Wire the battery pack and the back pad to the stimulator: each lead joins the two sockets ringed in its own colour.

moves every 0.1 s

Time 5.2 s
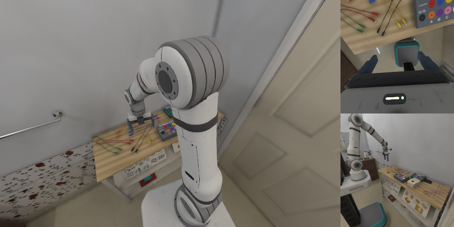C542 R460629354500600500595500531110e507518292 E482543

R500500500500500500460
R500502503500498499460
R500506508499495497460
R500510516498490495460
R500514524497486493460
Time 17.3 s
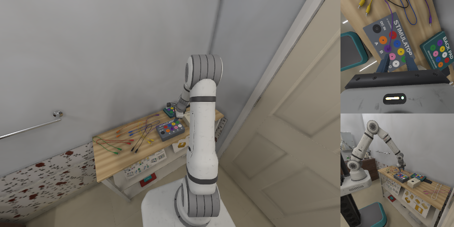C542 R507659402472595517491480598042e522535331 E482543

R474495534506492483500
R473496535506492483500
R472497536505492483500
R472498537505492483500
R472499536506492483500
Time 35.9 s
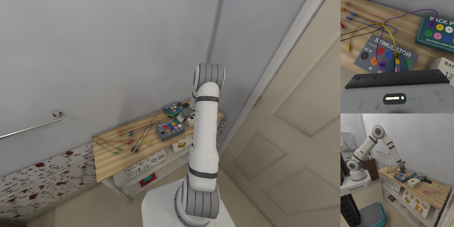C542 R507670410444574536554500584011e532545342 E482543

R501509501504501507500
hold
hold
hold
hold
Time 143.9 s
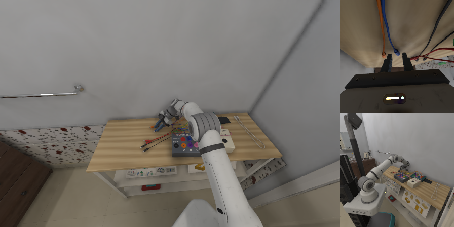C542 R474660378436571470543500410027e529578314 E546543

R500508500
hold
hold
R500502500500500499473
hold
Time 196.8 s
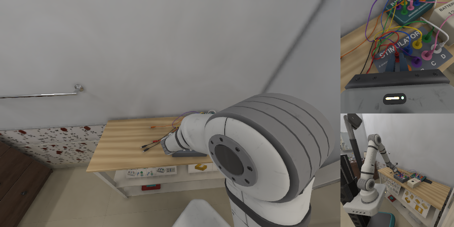C542 R520646349534570563588500452011e524528267 E546543

hold
hold
R500504500
R500508500
R500511500
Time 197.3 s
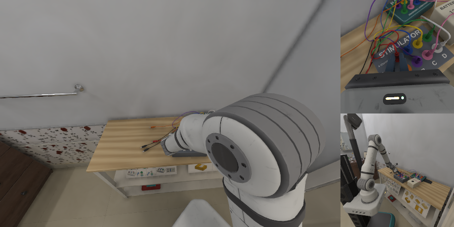C542 R520647349535570563587500452011e524528268 E546543

R500513500
R500511500
R500509500
R500506500
R500503500
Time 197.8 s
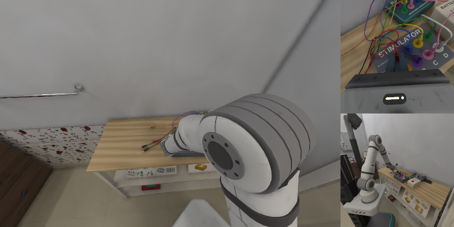C542 R520648349535569563587500451011e523529269 E546543

hold
hold
R500503500499500501510
R500503500499500501509
hold
R500502500499500500500
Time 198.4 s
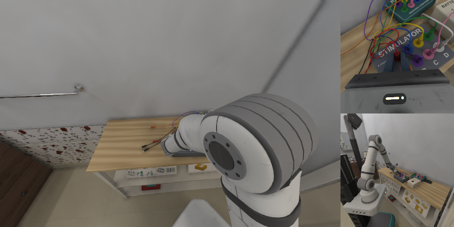C542 R519648349534570563588501452019e524529268 E546543

R501500499
R497492493498502503500
R492481485496504506500
R488467478495507510500
R487458475494509513508
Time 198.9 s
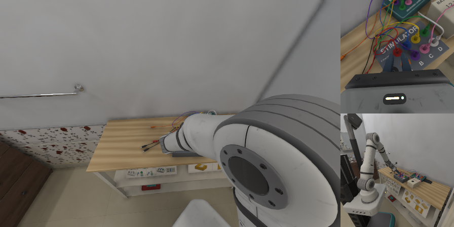C542 R517643345533574559586503448020e527524260 E546543

R489451476493510515500
R491448478492510515500
R494447483492510515500
R495448487492510515500
R492460493492510515500
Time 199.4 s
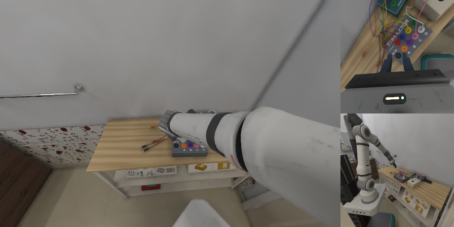C542 R512615333519589543570518431028e540516239 E546543

R487476500492510514500
R481490507492510514500
R478497510492510515500
R476503512492510515500
R475507514492510515500
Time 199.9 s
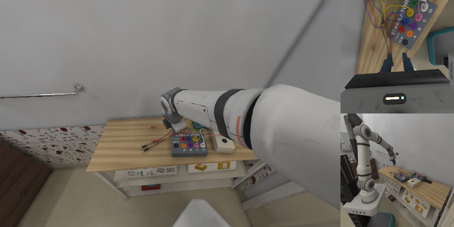C542 R503608336500596528551524417028e539517243 E546543

R474511515493510514500
R473513515493510514500
R473514515493510515500
R474515516492510515500
R475516516493510515500
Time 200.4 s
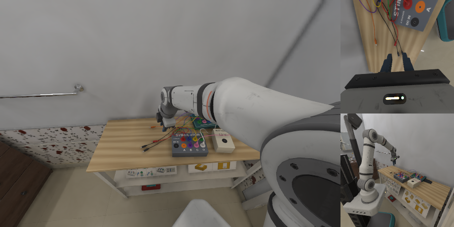C542 R489615344479596516528522407028e534521257 E546543

R475518515493510515500
R477519514493510515500
R479521513493510515500
R482524511493510515500
R486526508493510515500
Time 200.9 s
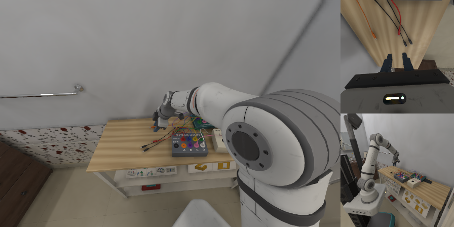C542 R477626352456589510506514401028e531528270 E546543

R490527506493510515500
R493527504493510514500
R496526502493509513500
R498522501495507510500
R500514500497504506500
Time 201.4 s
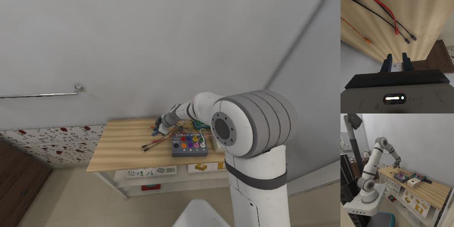C542 R474638353439579508489502401028e531534280 E546543

hold
R500500500
hold
hold
hold
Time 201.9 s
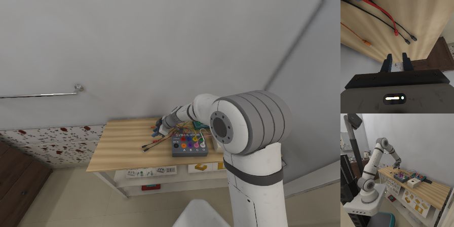C542 R474641354437577509486500401028e531535281 E546543

R500509499500498500497
R500518498500497500500
R500527499
R500529499
R500529499
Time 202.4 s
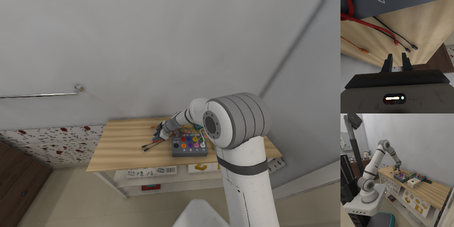C542 R474650353436577507489500401025e530540286 E546543

R500527500
R500522500
R500515500
R500507500
hold
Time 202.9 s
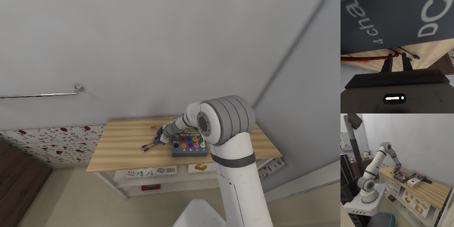C542 R474660353436577507489500401025e528545291 E546543

hold
R500500499500500500486
hold
hold
hold
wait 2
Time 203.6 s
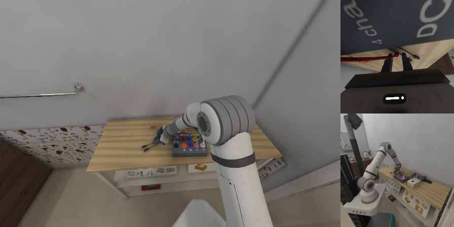C542 R474660353436577507489500401021e528544291 E546543

hold
hold
hold
hold
hold
R500504500
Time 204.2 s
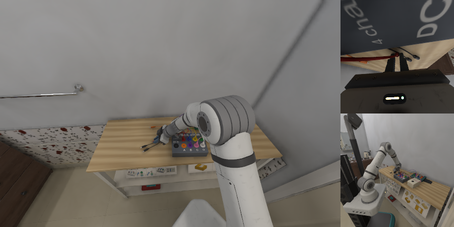C542 R474660353436577507489500401011e528544291 E546543

R500508500
R500507500
R500504500
R500504500500500500494
R500504500500500500494
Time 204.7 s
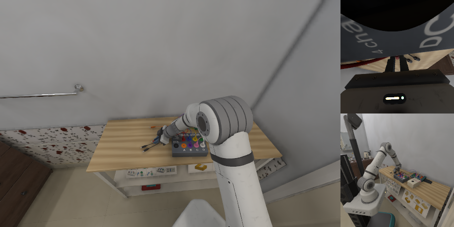C542 R474662353436577507489500401011e528545292 E546543

R500504500500500499494
hold
hold
hold
R494491500
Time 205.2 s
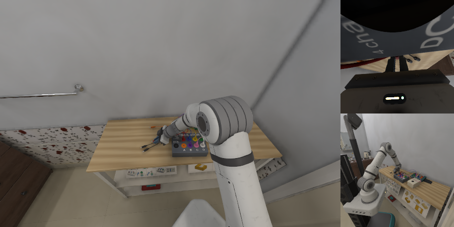C542 R474662353436577508489501401010e528545292 E546543

R489480501
R489477501502497499500
R495480502506494499500
R500478504509490498500
R503475505511489498500
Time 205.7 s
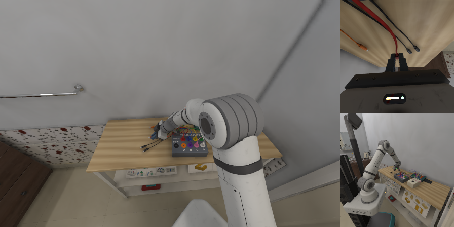C542 R471650355438578508500510401010e528541287 E546543

R503482504508492498500
hold
hold
hold
R508488504506494499500
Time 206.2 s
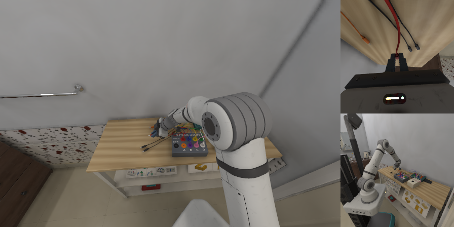C542 R471647355438578509505515401010e529539285 E546543

R515477509511489497500
R522473512514486497500
R524476514514486497500
R526479515514486496500
R528481514514486496500
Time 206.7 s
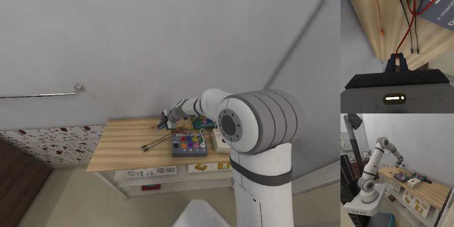C542 R483634362440579513530538413010e535534281 E546543

R529484513514486496500
R530485515514486497500
R530486515513486497500
R531487515513486496500
R531488514514486496500
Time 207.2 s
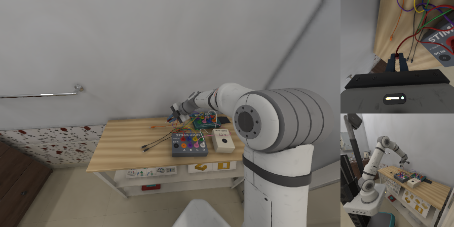C542 R499627369442579518553554435010e542533280 E546543

R531489514514486496500
R532491514514486497500
R532492515514486497500
R532493515514486496500
R532493515514486496500
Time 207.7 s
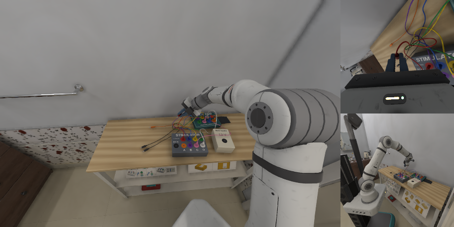C542 R516622377442578523570563466010e549533281 E546543

R533494515513486496500
R533494515514486496500
R533496514514486497500
R533497514514486497500
R533497515514486497500
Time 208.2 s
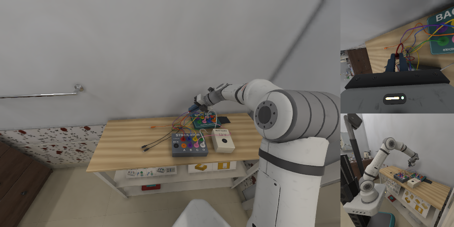C542 R534620384440575526578562501010e556536285 E546543

R533498515514486496500
R533499514514486496500
R533500514514486496500
R533502514514487497500
R533503514514487497500
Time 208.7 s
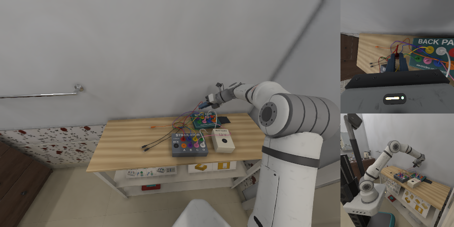C542 R551620392438572530578552536010e565542290 E546543

R533504514514486496500
R532505514514486496500
R532508514514486496500
R532510514514486497500
R531513513514486497500
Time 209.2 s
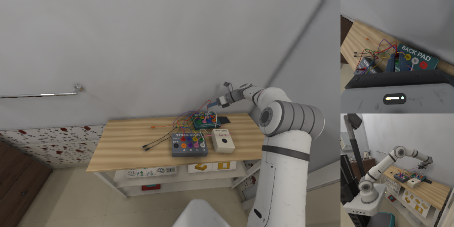C542 R568624399435569531567534566010e575553297 E546543

R530516513514486497500
R527520512514486496500
R524523510514487496500
R518526508514487497500
R513526505513487497500
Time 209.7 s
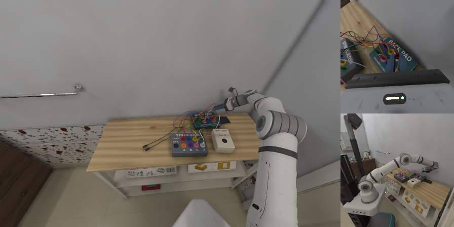C542 R580634404431566531551514585010e584568305 E546543

R507523503512488497500
R502516501510490497500
R500508500
R500503500502498499500
hold
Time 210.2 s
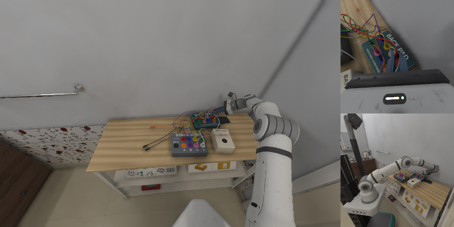C542 R581642405430565530538499592010e586575307 E546543

hold
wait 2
R500492499
R500484499
R500479500
R501480502
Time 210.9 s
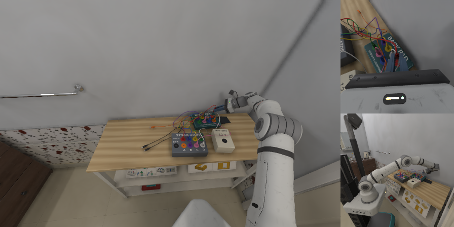C542 R582636405430565530539499592010e586572306 E546543

R504487506
R505495508
R504500507
R501500503500500501500
R500499500
